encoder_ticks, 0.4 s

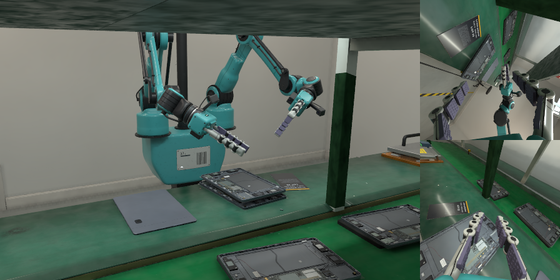R joints 11 41 130 55 59 109, 769 -143 148, 64 59 -50, 68 -73 1, 30. L joints 14 34 131 62 80 43, 658 102 177, 37 -81 -46, 71 -7 70, 100. Torso joints 24. Camera 1630 -668 403, -87 43 -22, 44 90 0
2177,2517,3524,2671,2721,3287,30,2205,2439,3542,2758,2958,2536,100,24

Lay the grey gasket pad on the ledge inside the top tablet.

2114,2722,3363,2545,2727,3384,30,2170,2433,3508,2643,2928,2361,100,24
